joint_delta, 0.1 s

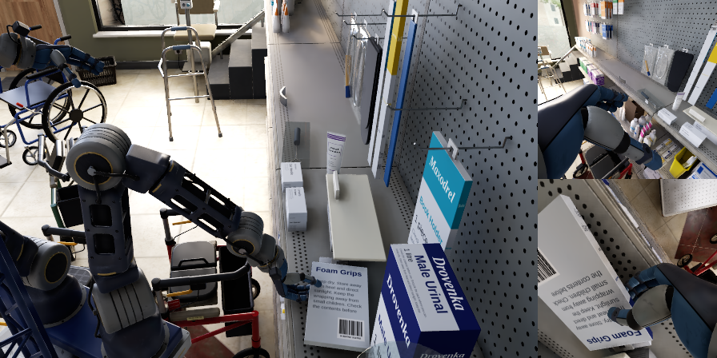R joints 124 -5 62 136 12 11 172, 400 -512 43, 43 -85 -30, -15 26 -95, 21, tips 13 22 104, 18 56 105, 3 56 105, -10 56 102. L joints 7 -32 -7 93 38 73 23, 435 62 443, 21 -77 -61, -97 -25 -2, 81, tips 13 10 103, 18 -89 104, 3 -89 105, -11 -90 102. Torso joints 731. Camera -261 -724 837, 73 36 -58, 43 -90 -1

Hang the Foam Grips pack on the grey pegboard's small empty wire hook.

R482491493538508412495494t500503500i500496500m500496500r500495500
